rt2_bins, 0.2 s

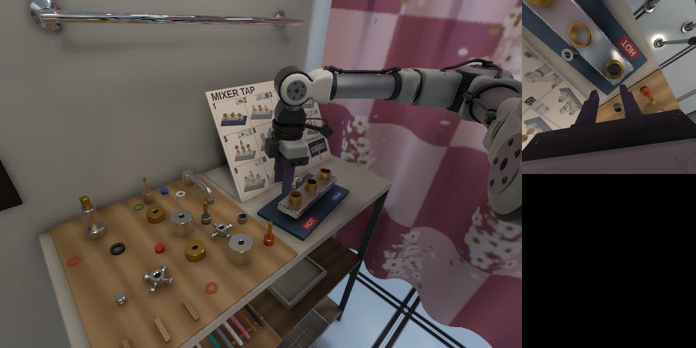R 635 7 103, -1 0 -100, -97 25 1, 38. Base. Camera 232 351 451, 70 -49 -53, -54 -84 5

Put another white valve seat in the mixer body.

0 132 132 128 128 128 188 167 128 128 128
